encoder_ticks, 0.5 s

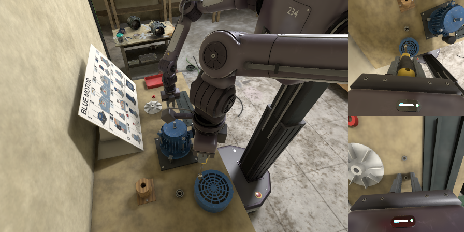R joints 67 45 -120 78 -41 -7 35, 426 -304 15, 0 0 -100, -100 0 0, 22. L joints 131 49 -130 113 -73 21 123, 448 246 386, -1 -1 -100, -42 -91 1, 33. Torso joints 912. Base. Camera 570 475 821, -13 -65 -75, -97 23 -3
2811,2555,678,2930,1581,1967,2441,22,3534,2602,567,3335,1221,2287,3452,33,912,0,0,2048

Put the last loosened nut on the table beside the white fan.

2844,2581,692,2990,1540,1949,2461,22,3535,2602,567,3336,1220,2287,3452,0,912,0,0,2048
